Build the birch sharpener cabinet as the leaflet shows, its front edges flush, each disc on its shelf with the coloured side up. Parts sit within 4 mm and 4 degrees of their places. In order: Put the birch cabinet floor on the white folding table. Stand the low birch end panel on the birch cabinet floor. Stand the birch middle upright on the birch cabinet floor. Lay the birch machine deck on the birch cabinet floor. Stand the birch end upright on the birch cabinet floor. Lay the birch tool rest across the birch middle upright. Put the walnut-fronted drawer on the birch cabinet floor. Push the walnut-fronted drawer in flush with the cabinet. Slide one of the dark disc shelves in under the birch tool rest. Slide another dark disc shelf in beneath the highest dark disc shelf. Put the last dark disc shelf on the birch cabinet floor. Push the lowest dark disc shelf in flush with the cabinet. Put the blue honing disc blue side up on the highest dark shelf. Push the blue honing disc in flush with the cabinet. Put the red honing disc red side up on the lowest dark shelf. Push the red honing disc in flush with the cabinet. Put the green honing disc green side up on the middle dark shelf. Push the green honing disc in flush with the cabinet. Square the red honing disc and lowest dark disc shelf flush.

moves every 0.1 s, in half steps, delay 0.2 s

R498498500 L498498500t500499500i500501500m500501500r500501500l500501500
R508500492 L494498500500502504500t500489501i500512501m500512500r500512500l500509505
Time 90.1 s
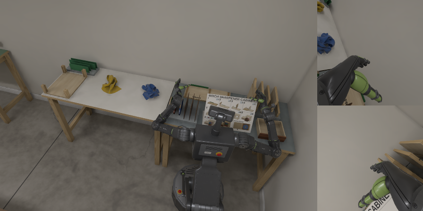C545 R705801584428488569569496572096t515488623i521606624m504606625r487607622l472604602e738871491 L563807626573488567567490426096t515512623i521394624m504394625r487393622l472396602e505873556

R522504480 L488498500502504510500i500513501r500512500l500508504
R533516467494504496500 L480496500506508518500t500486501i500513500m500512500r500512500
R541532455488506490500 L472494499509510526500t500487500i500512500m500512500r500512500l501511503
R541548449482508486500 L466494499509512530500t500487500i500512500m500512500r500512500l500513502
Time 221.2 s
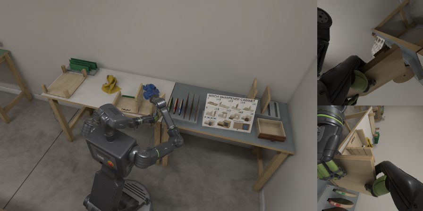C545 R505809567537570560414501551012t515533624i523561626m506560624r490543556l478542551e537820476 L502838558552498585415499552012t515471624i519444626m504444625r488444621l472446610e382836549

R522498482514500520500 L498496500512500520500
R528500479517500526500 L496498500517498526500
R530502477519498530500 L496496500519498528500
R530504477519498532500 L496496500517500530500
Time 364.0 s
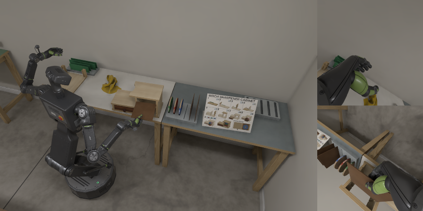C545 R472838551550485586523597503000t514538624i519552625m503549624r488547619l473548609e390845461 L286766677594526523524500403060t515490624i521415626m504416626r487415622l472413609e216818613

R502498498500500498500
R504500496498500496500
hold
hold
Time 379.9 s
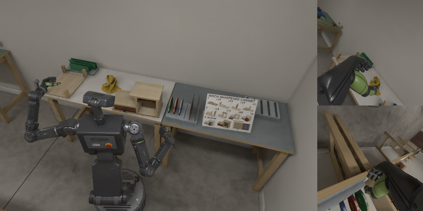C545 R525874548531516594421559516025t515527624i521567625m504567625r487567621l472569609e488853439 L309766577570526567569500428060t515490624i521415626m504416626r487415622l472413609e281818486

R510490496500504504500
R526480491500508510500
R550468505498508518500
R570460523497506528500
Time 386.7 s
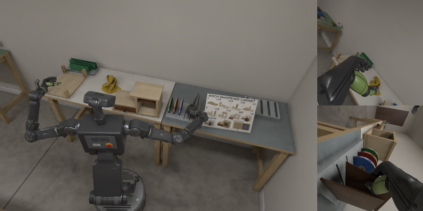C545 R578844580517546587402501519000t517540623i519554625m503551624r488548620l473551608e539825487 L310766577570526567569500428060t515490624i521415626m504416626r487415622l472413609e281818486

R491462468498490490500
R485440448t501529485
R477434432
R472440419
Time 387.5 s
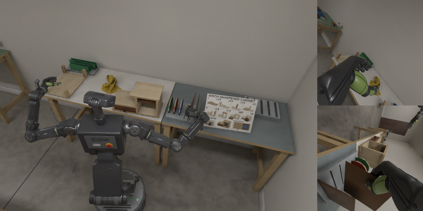C545 R571827557514546588401509511000t517540623i520554625m503551624r487549620l473551608e538826473 L310766577570526567569500428060t515490624i521415626m504416626r487415622l472413609e281818486

R474496422
R481498444e479508462
R487498468e489496468
R494498488
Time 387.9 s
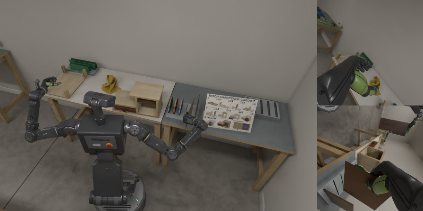C545 R565826538514546588401509512000t517540623i521554625m503551625r488550621l473551608e531833461 L310766577570526567569500428060t515490624i521415626m504416626r487415622l472413609e281818486

Rt499528485m502492495r500497499
R500498502
hold
hold
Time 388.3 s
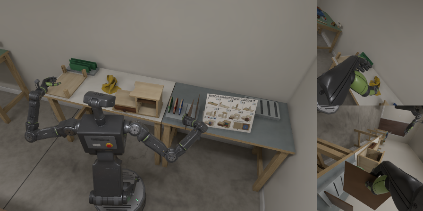C545 R564826536514546588401509511000t517540623i521554625m505551625r488549621l473551608e529833457 L310766577570526567569500428060t515490624i521415626m504416626r487415622l472413609e281818486

hold
B500504499
B501510497
B503518494
R490494502500500498500 B504526492
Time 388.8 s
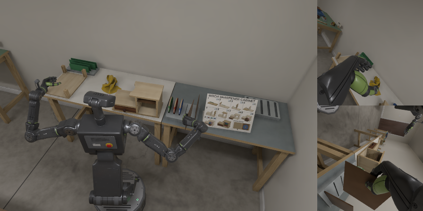C545 R565826535514546588401508511000t517540623i521553625m506551624r488549621l473551608e529833457 L310766577570526567569500428060t515490624i521415626m504416626r487415622l472413609e281818487

B504533490
R494496502 B505539489
B506544487
B506549485
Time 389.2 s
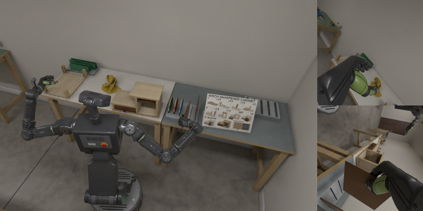C545 R553826533516546587401509514000t517540623i521553625m506551624r488549621l473551608e513833456 L299766582571526565567500426060t515490624i521415626m504416626r487415622l472413609e266818493

Rt498529485m499492496 B507554483
B508558482
B508561481
B508563480
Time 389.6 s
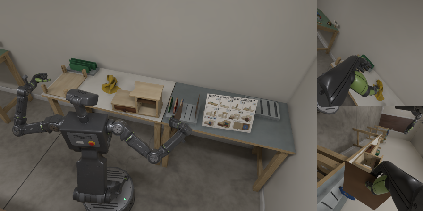C545 R536826530520546586402509518000t517540623i521553625m505551624r488549621l473551608e495833454 L285766589574526562564500423060t515490624i521415626m504416626r487415622l472413609e250818501

B509566480
B509566480
B509565480
Rt498528486 B509564480
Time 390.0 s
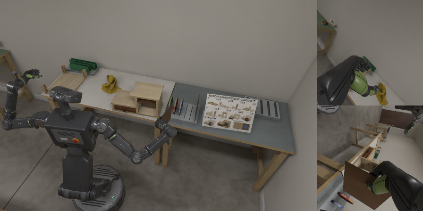C545 R511826526525546585403509524000t516540623i521553625m504551625r488549621l473551608e466833454 L264766600578526558560500420060t515490624i521415626m504416626r487415622l472413609e224818515

B509563481
B508560482
B508556483
B507552484
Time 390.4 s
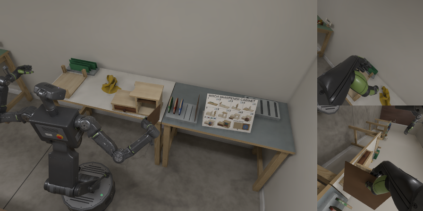C545 R485826525530546583405509530000t516540623i521553625m504551625r488549621l473551608e436833455 L243766614581526553554500416060t515490624i521415626m504416626r487415622l472413609e198818531

B506547485
B505541487
B505535489
B504529491
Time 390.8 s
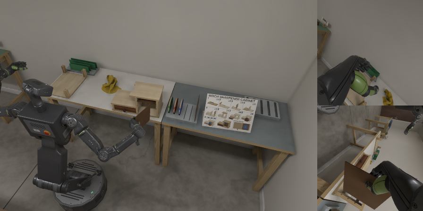C545 R464826525535546582407509535000t516540623i521553625m504551625r488549621l473551608e412833457 L226766626584526548550500413060t515490624i521415626m504416626r487415622l472413609e178818545

Rt497528485 B503522493
B501515496
B500507498
hold
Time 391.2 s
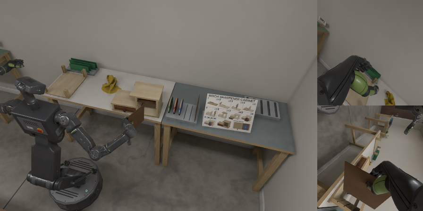C545 R452826526537546581408509537000t516540623i521553625m504551625r488549621l473551608e398833459 L218766633585526546548500412060t515490624i521415626m504416626r487415622l472413609e167817553

hold
hold
hold
hold
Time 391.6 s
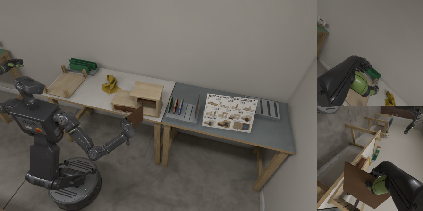C545 R451826525537546581408509538000t516539623i521553625m504551625r488549621l473551608e396833459 L217766633585526546547500412060t515490624i521415626m504416626r487415622l472413609e165817554

hold
hold
hold
hold
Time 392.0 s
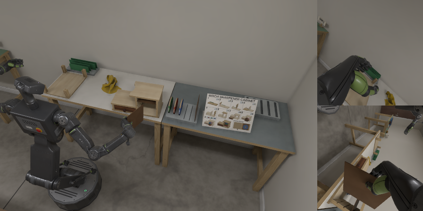C545 R451826525537546581408509537000t516539623i521553625m504551625r488549621l473551608e396833459 L217766634585526546547500412060t515490624i521415626m504416626r487415622l472413609e165818554

R504500506498498494500
R508500512494494486500
R512500516492492478500
R514500518489490472500t496528486
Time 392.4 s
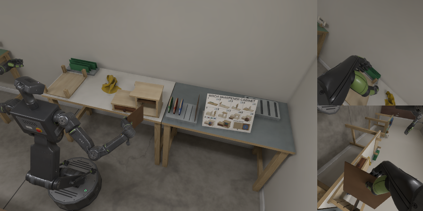C545 R452826526538546580408512536000t516539623i521553625m504551625r488549621l473551608e397832460 L217766634585526546547500412060t515490624i521415626m504416626r487415622l472413609e165818554

R514502518487488470500
R512502518487486470500
R510502516487488468500
R510500514487488468500
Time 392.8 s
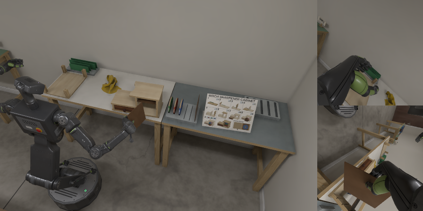C545 R455827529540545580410534527000t515539623i521553625m504551625r487550621l473551608e400829461 L217766634585526546547500412060t515490624i521415626m504416626r487415622l472413609e165818554

R510500514485488468500
R510500514485488468500
R510500514487488468500
R510500512487488470500
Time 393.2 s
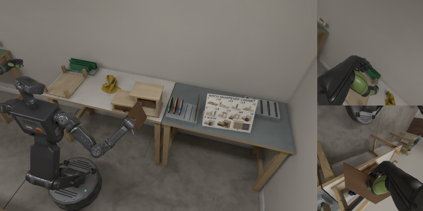C545 R457828532543543579417554515000t515539623i520552625m504551625r487550622l473551608e401826461 L217766634585526546547500412060t515490624i521415626m504416626r487415622l472413609e165818554

R508500512487488470500
R508502512487488468500
R508502512487488468500
R510500512487488470500t498530485i499481490m501493496r501496498
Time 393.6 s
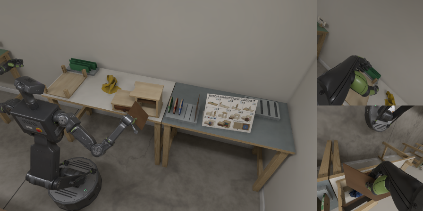C545 R460828535546540579434575500000t515538624i520551625m504551625r487550622l473551608e402824461 L217766634585526546547500412060t515490624i521415626m504416626r487415622l472413609e165818554

R510498514487488470500
R510500514487488468500
R510502512487488468500
R508502512487488468500
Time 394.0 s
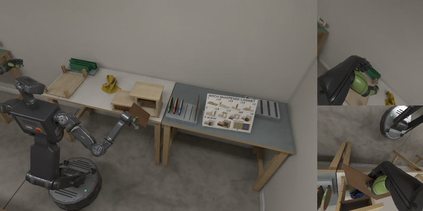C545 R462829537547538580451586488000t514538624i520551624m504551624r488550621l473551608e403823461 L217766634585526546547500412060t515490624i521415626m504416626r487415622l472413609e165818554

R508500514487488470500
R510502514487488470500
R512502516487488468500
R512502516487488468500
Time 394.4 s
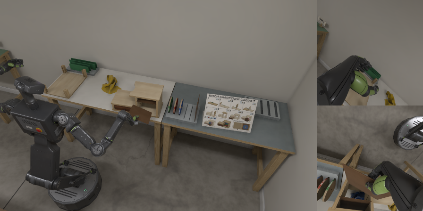C545 R465830541548534581477594474000t514538624i520551624m504551624r488550621l473551608e403822460 L217766634585526546547500412060t515490624i521415626m504416626r487415622l472413609e165818554

R512500516487488470500
R514500516489488472500
R512502516492490478500
R508500512494494486500
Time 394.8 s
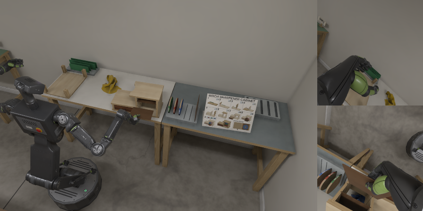C545 R468830543549531582499594465000t514538624i520551624m504551624r488550621l473551608e403821459 L217766634585526546547500412060t515490624i521415626m504416626r487415622l472413609e165818554

R504500506498498492500
R502498502
R500498500500500500500
hold
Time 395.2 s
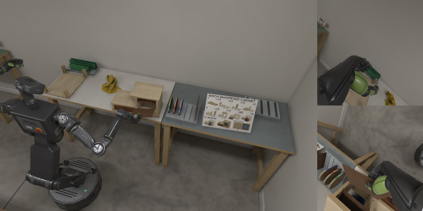C545 R470831546548529583512591461000t514538624i520551624m504551624r488550621l473551608e403820460 L217766634585526546547500412060t515490624i521415626m504416626r487415622l472413609e165818554

R498498502
R500500508498502502500
R502500514496506504500
R504500520496506508500t499530485i499482491m500494497r500497499
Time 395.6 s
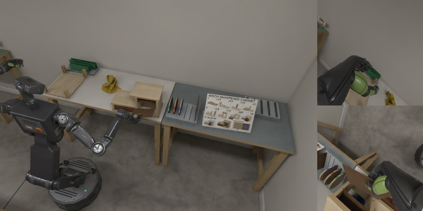C545 R470831546548529583512591460000t514538624i520551624m504551624r488550621l473551608e404820460 L217766634585526546547500412060t515490624i521415626m504416626r487415622l472413609e165818554

R504500522496506508500
R502502520496506506500
R500502516496506506500i498483492
hold
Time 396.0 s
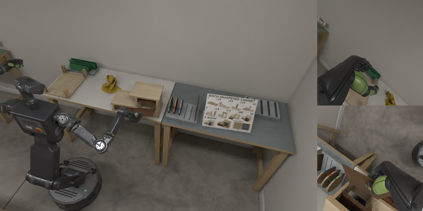C545 R471832549550535580506590457000t515538624i521551624m504551624r487550621l473551608e408816463 L217766634585526546547500412060t515490624i521415626m504416626r487415622l472413609e165818554

R500498502
Rt500531485i497485493
hold
Ri496487494r501496498
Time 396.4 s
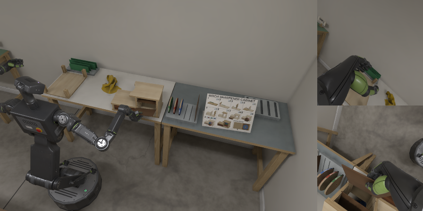C545 R472832552551538577503589455000t515538624i523551625m504551624r487550622l473551608e410814466 L217766634585526546547500412060t515490624i521415626m504416626r487415622l472413609e165818554

R500496502502500502500t501532484i494494497
R500496506504498502500i494492496r501494497
R502496508504498502500i496486493r501495498
R502498510t501529485i496481491r501497499
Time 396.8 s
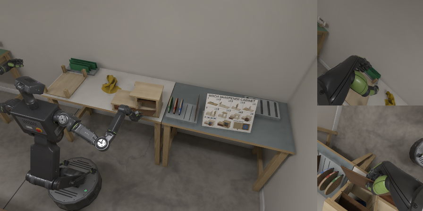C545 R472832552551537578502590455000t514538624i524551625m504551624r487551622l473551608e410814466 L217766634585526546547500412060t515490624i521415626m504416626r487415622l472413609e165818554

R500500510502500500500
R500502506504500500500t502530485i495485493r501495498
R500510500510500500500
R498518494514500498500
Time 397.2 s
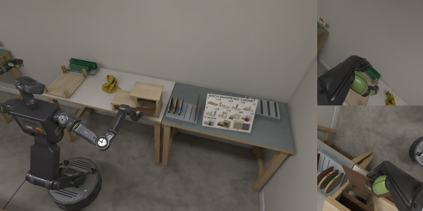C545 R472832554550536579502590457000t514538624i524552625m504552625r487551622l473551608e410814467 L217766634585526546547500412060t515490624i521415626m504416626r487415622l472413609e165818554

R498522490518500498500t503532484i493490495e475526474
R500524488520500498500
R500530488522500496500i493488494
R498532490524500496500t503531485i495483492
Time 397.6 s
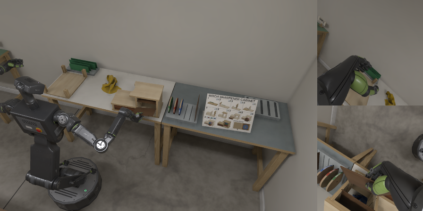C545 R472836553550528582502594466000t514538624i527550625m504551624r487551622l473551608e407818463 L217766634585526546547500412060t515490624i521415626m504416626r487415622l472413609e165818554

R496534492524500498500i496481490
R498534492524500498500i498479489
R500536494524500496500
R500534496524500496500
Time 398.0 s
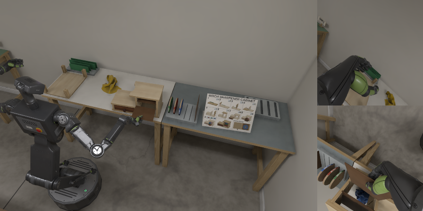C545 R472842551551513585505598483000t514539624i520553625m504551624r487549621l473551608e399827458 L217766634585526546547500412060t515490624i521415626m504416626r487415622l472413609e165818554

R500530498522500498500
R500524498516500498500
R500512500510500498500
hold
